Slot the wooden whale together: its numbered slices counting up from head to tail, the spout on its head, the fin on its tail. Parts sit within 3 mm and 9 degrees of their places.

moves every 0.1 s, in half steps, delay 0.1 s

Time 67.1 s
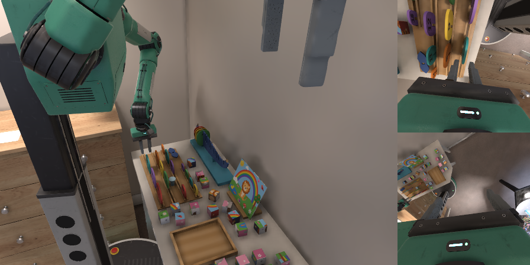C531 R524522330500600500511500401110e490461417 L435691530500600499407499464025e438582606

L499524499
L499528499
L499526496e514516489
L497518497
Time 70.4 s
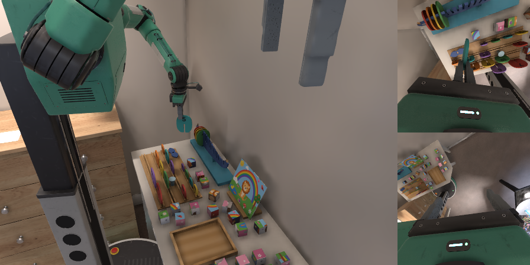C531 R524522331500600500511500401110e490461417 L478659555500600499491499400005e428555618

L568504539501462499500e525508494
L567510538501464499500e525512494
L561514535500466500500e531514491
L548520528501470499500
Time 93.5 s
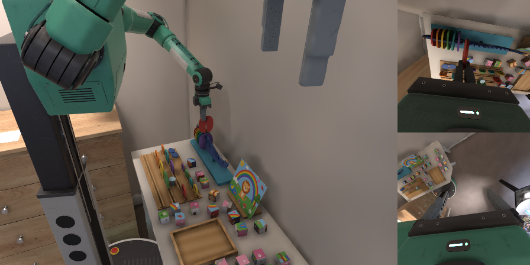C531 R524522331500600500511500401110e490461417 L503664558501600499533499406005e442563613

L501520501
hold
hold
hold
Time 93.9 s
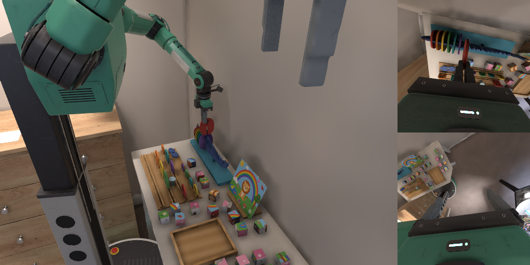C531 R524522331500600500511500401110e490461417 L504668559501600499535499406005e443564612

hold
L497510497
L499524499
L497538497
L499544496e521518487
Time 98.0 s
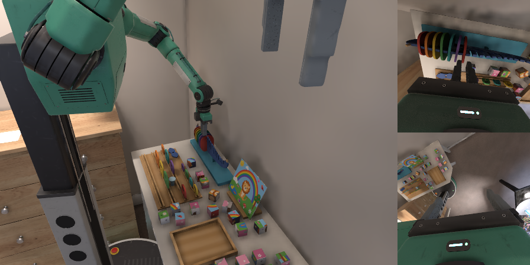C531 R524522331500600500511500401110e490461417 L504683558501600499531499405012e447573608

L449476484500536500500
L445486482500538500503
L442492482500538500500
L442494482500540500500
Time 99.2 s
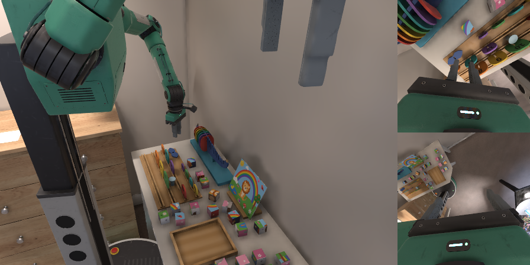C531 R524522331500600500511500401110e490461417 L469680548500600499451499413025e437566613

L440510481500538500500
L442512482500538500500
L442514482500538500500
L445516482500538500500
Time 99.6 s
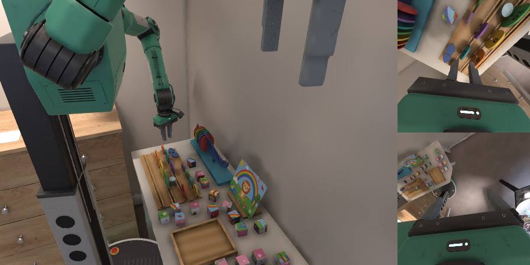C531 R524522331500600500511500401110e490461417 L456683544500600499426499433025e434568613

L446522484501538501500
L449526484500538500500e513520490
L457528486500534500500
L470528490500530500500
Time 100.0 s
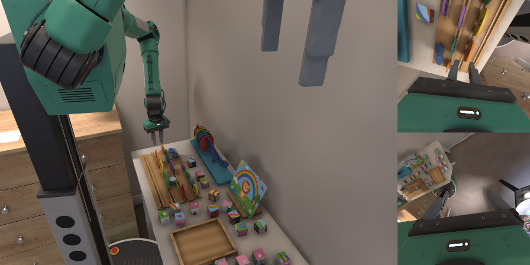C531 R524522331500600500511500401110e490461417 L447688541500600499412499452025e435571612

L482526493500520500500
L491520497500510500500
L496512499
hold
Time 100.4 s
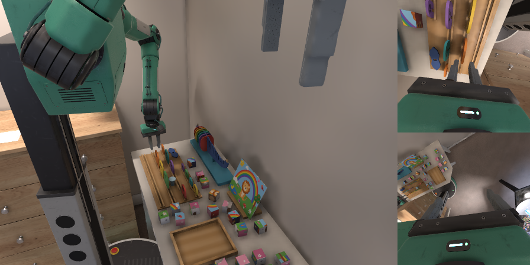C531 R524522331500600500511500401110e490461417 L444693541499600499407499464025e437575610

hold
hold
L500506500
L501514501
L501522501501502499500
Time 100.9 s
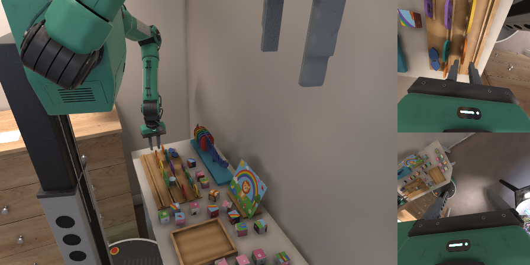C531 R524522330500600500511500401110e490461417 L444694540499600499407499463025e437576610

L501526501
L500524500
L499518499
L499508499
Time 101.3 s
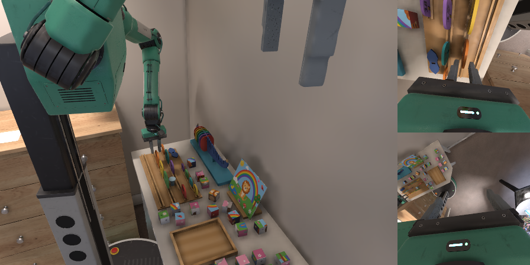C531 R524522331500600500511500401110e490461417 L444699541500600499407500464025e438579608

hold
hold
L499498499500500500475
hold
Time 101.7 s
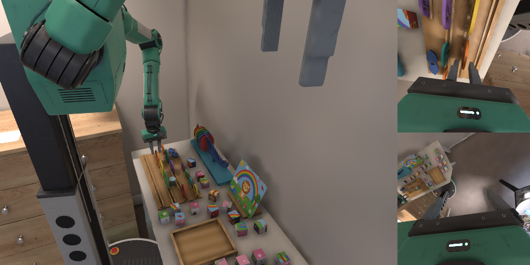C531 R524522331500600500511500401110e490461417 L444700541500600500407500464023e439580607

hold
hold
L499492499
L499482499
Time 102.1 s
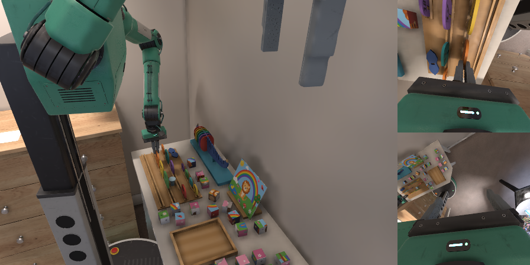C531 R524522331500600500511500401110e490461417 L444700541500600499407500464005e438580608

L499468499500494500500
L500458500500484500500
L506448500500474500500
L514442503500466500500
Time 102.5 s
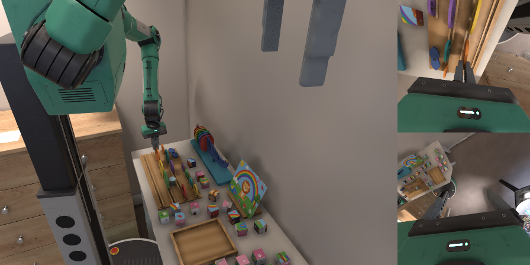C531 R524522331500600500511500401110e490461417 L445693541500600499410499457005e436576609

L524438504500462500500e487460519
L533440504500462500500
L538446507500462500500
L543450508500462500500
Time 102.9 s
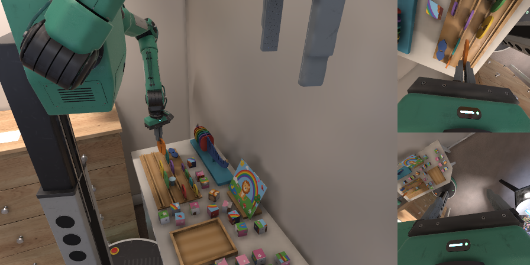C531 R524522331500600500511500401110e490461417 L451681542500600499424499435005e433569613

L550456509500462500500
L552460509500462500500
L554464511501464499500
L555468512501464499500
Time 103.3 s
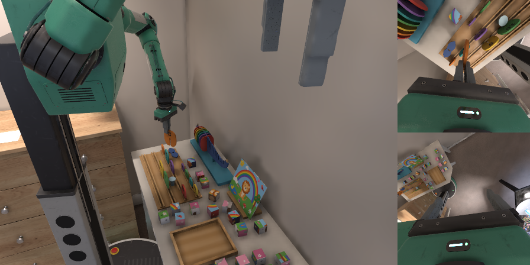C531 R524522331500600500511500401110e490461417 L461672544500600499445499416005e432563615

L561472512500462500500
L561474512500462500500
L561476512500462500500
L562480514501462499500e523496497
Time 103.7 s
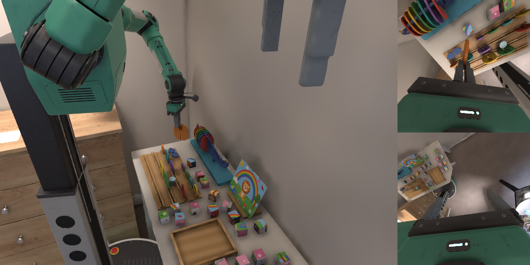C531 R524522331500600500511500401110e490461417 L474666547500600499470499405005e433561615

L562484514501462499500e527496496
L564486512501464499500
L564488512499464499500
L562492514499462499500
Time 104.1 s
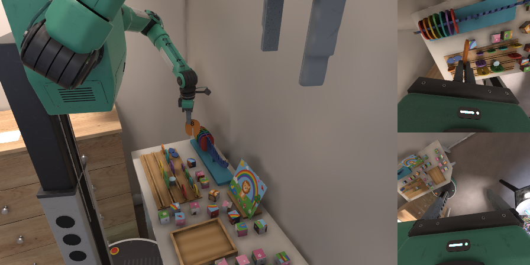C531 R524522331500600500511500401110e490461417 L488663550500600499497499400005e438561615

L562496514500462500500
L564502512501464499500
L554508511501468499500
L540516508500472500500
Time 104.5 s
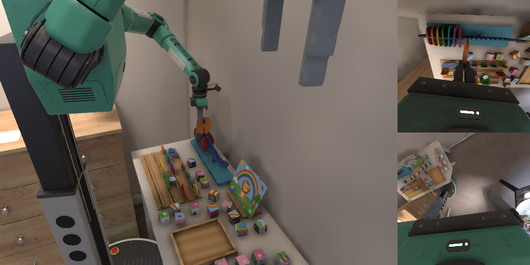C531 R524522331500600500511500401110e490461417 L501663553501600499524499403005e443563613

L521522504500482500500
L508524500501492499500
L500520500
hold
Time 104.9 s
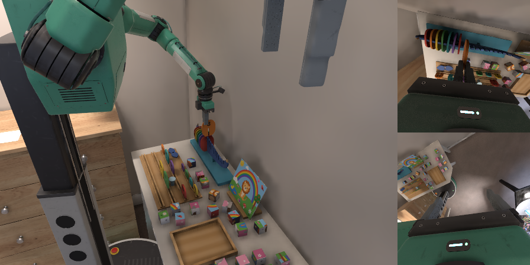C531 R524522331500600500511500401110e490461417 L506668554500600500534499406005e446566611

hold
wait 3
L500496497
hold
hold
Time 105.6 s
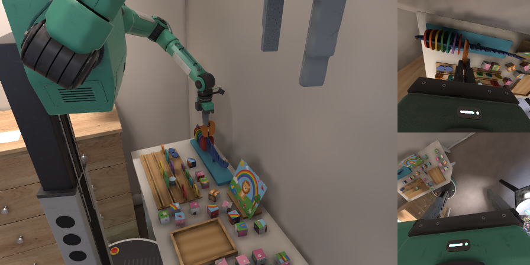C531 R524522331500600500511500401110e490461417 L506669554501600500534500406005e446567610

hold
L497510497e510504496
L496524499e513508493
L497538500
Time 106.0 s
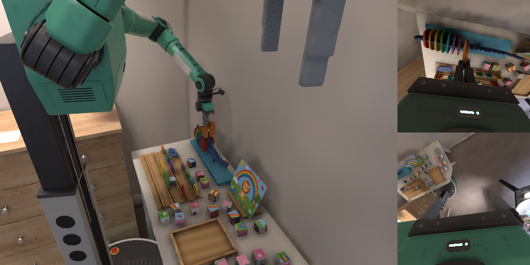C531 R524522331500600500511500401110e490461417 L506670554501600500534499406005e447567610

L497544500
L497546497
L496544499
L496534499
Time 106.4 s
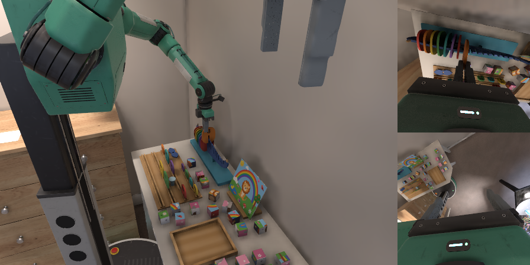C531 R524522330500600500511500401110e490461417 L506679554501600500534500406005e449571608

L497522500
L499512501
L499506501
L499504499
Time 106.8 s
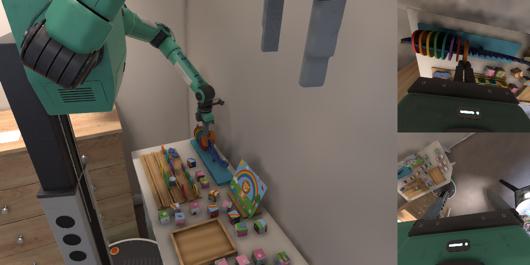C531 R524522330500600500511500401110e490461417 L506683554501600499534499406005e450573607

L497506497
hold
hold
L499500499
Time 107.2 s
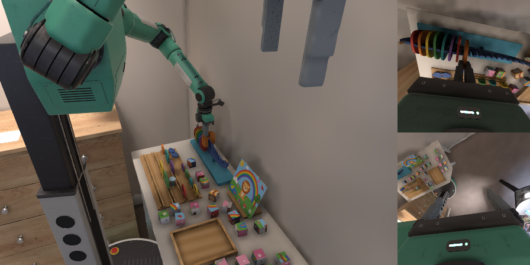C531 R524522330500600500511500401110e490461417 L506684554501600500534499406005e450574606

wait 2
L499508499
L499518499
L499528499
L499532499
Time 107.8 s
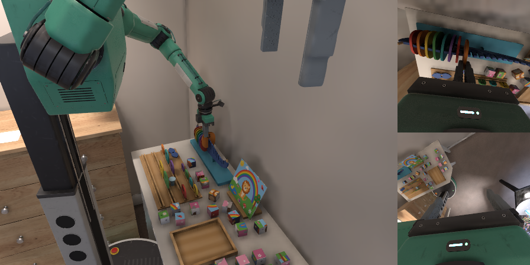C531 R524522330500600500511500401110e490461417 L506686554501600500534500406005e451576605

L499532499
L496530499e514514489
L496524499
L499516499
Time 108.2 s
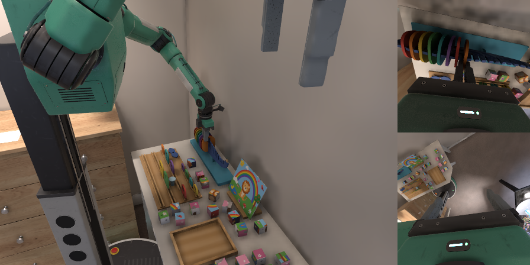C531 R524522330500600500511500401110e490461417 L506693554501600500534500406005e452578603

hold
hold
hold
hold
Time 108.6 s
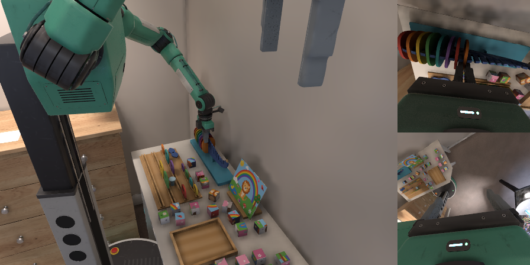C531 R524522330500600500511500401110e490461417 L506693554501600500534500406005e453578603

L497502497
L497500497499500501510
L497500497499500501507
hold
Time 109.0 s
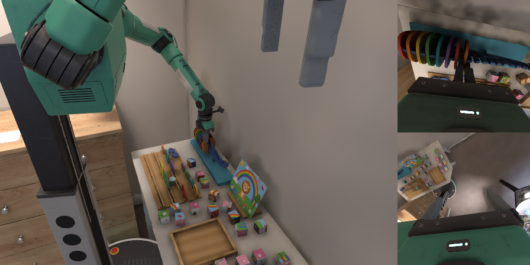C531 R524522331500600500511500401110e490461417 L506693554500600500535500406010e453578603

hold
L497494500
L499484499
L500470497
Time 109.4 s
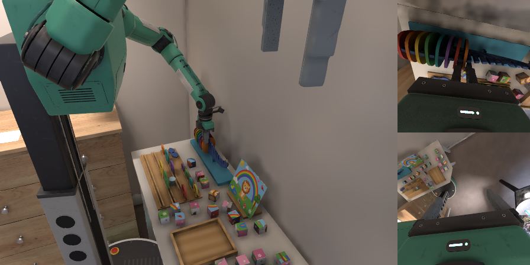C531 R524522330500600500511500401110e490461417 L506693554500600499534499406012e453578603

L499454496500502500500
L494442494500506500500
L481446487500518500500
L466460481500530500500
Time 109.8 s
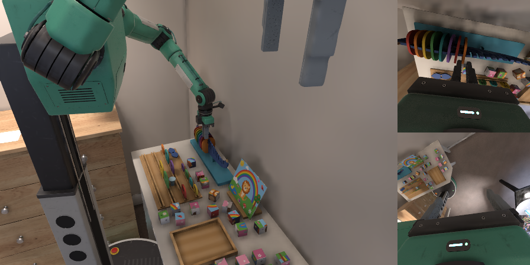C531 R524522331500600500511500401110e490461417 L506685554500600499533499405012e451574606

L454476472500538500500
L452486469500538500503
L447492468500538500500
L447496468500538500500e501494501
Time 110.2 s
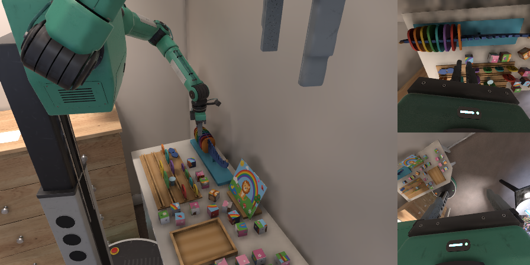C531 R524522331500600500511500401110e490461417 L498679549500600499509499400015e448571608

L447498468500538500500e501496501
L449500467500538500505
L446502467500538500500
L447502468500540500500
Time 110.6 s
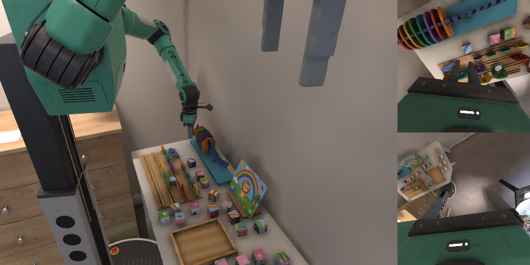C531 R524522331500600500511500401110e490461417 L487679542500600499481499402020e447571609

L447504468500538500500
L447508468500538500505
L447510468500538500500
L449510469500538500500
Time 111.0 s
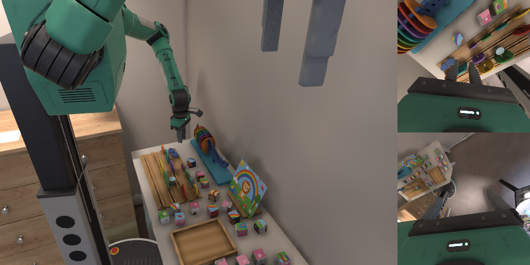C531 R524522331500600500511500401110e490461417 L476680536500600499454499411025e446573608

L449510469500538500500e514514489
L449512469500540500500
L450514468500538500500
L447518468500538500500
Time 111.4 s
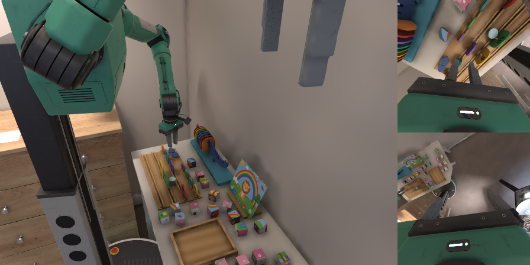C531 R524522330500600500511500401110e490461417 L466683530501600499431500428025e448576606

L450522471500538500500
L456526474500538500500
L463530478501534501500
L472532483500530500500
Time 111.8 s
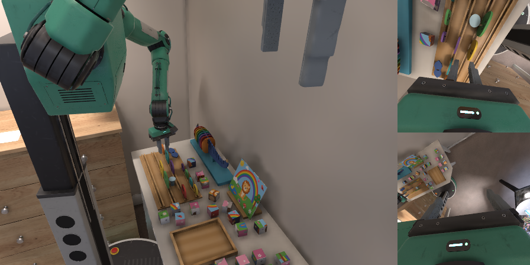C531 R524522330500600500511500401110e490461417 L456687524500600499414500449025e450582602

L483528492500520500500
L493520496500510500500
L497510497500504500500
hold
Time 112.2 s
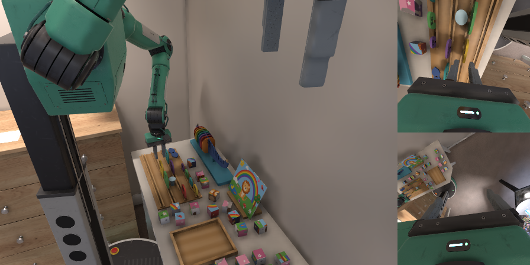C531 R524522330500600500511500401110e490461417 L452693521500600499407500463025e452586599

hold
hold
L497506500
L497516500e510504493
L497526500
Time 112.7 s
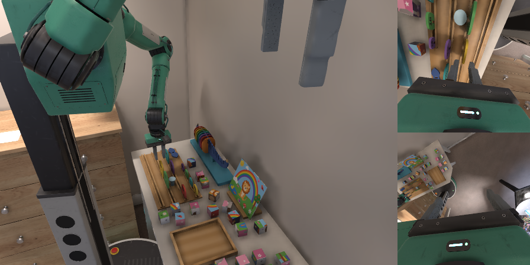C531 R524522330500600500511500401110e490461417 L452694521500600499407500464025e452587599

L499528499
L499524499
L499518499
hold
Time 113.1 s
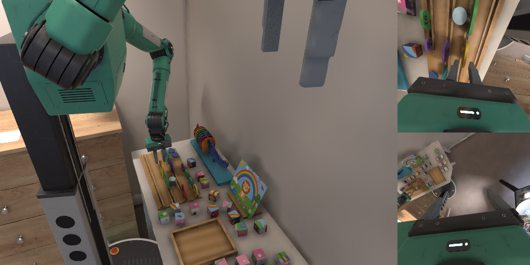C531 R524522330500600500511500401110e490461417 L452700521500600499407500464025e453589597

hold
hold
L500500500500500500475
hold
hold
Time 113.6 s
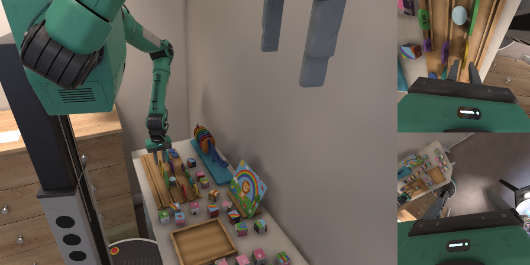C531 R524522330500600500511500401110e490461417 L452701521500600499407500464025e453590596

L497498500
hold
hold
L499492499
L499480499
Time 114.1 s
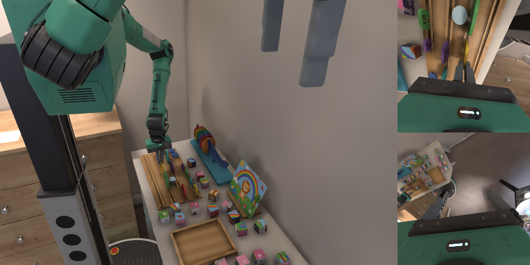C531 R524522330500600500511500401110e490461417 L452701521500600499407500464005e453590596

L500468500500494500500
L501458501500484500500
L506450503500474500500
L513444507500468500500
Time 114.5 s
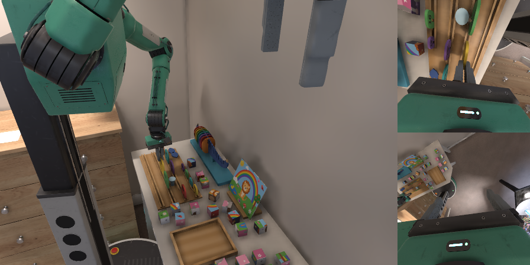C531 R524522330500600500511500401110e490461417 L452695522500600499409500459005e452587599

L523442511500464500500
L533446515500462500500e492464523
L538450518500462500500e495464520
L541454521500462500500e492466520
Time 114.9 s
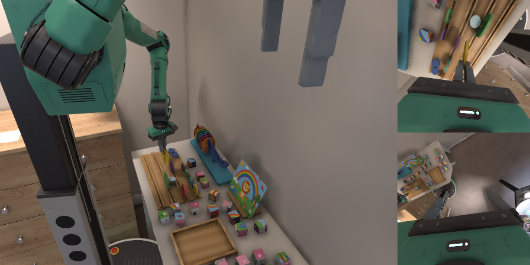C531 R524522330500600500511500401110e490461417 L457684524500600499422499437005e448581604

L544458524500462500500e490468518
L545462525500462500500
L548466525501462499500
L551470525500462500500
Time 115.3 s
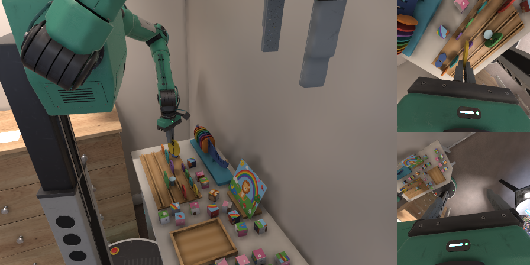C531 R524522330500600500511500401110e490461417 L466675529500600499442499418005e446574608

L553472526500462500500
L554474528500464500500
L553478526501464499500
L554480528501462499500
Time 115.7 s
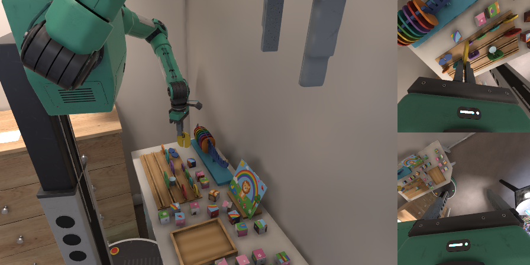C531 R524522330500600500511500401110e490461416 L478669535500600499467499406005e445569610

L554482528500462500500e509484503
L555484529500462500500
L557486528501464499500
L557490528501464499500
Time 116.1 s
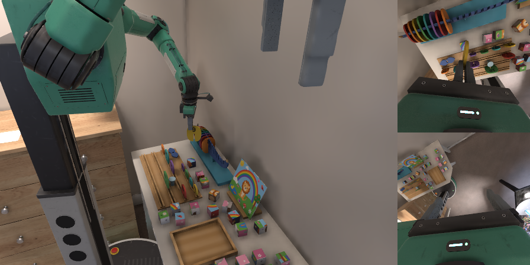C531 R524522331500600500511500401110e490461417 L490666541500600499494499400005e445566611

L558494529500462500500
L555498529500462500500
L548506525501466499500
L536514518501472499500
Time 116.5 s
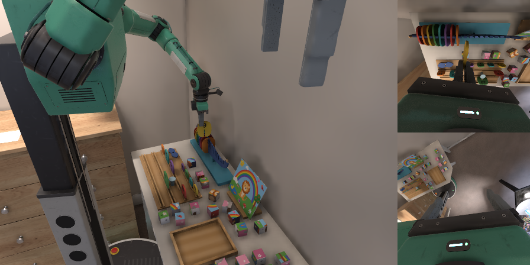C531 R524522331500600500511500401110e490461417 L502665547500600499521499402005e448566610

L518520510500482500500
L507524504
L500520500
hold
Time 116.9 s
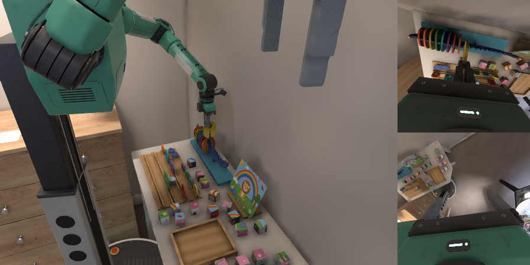C531 R524522331500600500511500401110e490461417 L508669550500600499534499406005e450569609

hold
hold
L499510499e510502496
L499524499e513506493
